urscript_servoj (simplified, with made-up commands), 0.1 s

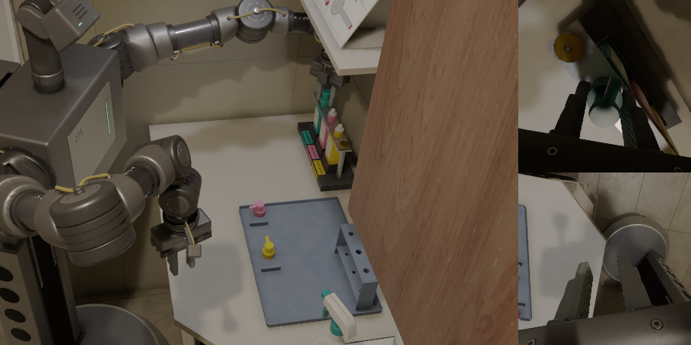R joints 127 32 -109 132 -70 24 52, 401 -204 275, 0 0 -100, -68 -73 0, 28. L joints 102 39 -133 32 -79 35 147, 589 605 173, 0 0 -100, 91 -42 0, 32. Torso joints 775. Base. Camera 686 -1036 1327, -13 73 -67, 97 22 6
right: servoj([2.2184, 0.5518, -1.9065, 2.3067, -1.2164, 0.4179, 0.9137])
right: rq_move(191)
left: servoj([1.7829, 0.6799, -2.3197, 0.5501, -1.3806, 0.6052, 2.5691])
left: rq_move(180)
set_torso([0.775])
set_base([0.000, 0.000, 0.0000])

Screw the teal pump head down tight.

right: servoj([2.2184, 0.5524, -1.9065, 2.3076, -1.2163, 0.4175, 0.9140])
left: servoj([1.7942, 0.6837, -2.3411, 0.5739, -1.3633, 0.6157, 2.4937])
left: rq_move(255)
set_base([0.000, 0.000, -0.0003])
